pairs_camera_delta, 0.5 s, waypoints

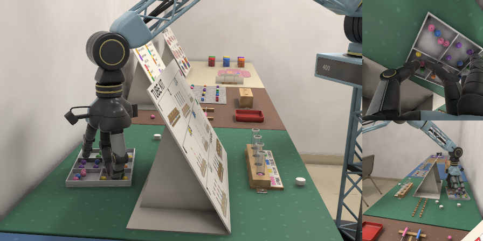R -161 114 975, 0 96 27, -48 -24 85, 8, tips 0 -17 175, 30 116 164, 0 14 178, -30 116 164. Base. Camera 402, 1 -96 -27

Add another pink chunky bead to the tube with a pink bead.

position x=+2 y=-39 z=-11 rotation rx=+0.6 ry=+0.0 rz=+0.3 grip=-8 thumb thumb_x=+0 thumb_y=+0 thumb_z=+0 index index_x=+0 index_y=+0 index_z=+0 middle middle_x=+0 middle_y=-4 middle_z=-1 ring ring_x=+0 ring_y=-1 ring_z=+1 | base forward=+0 left=+0 turn_left=+0.0
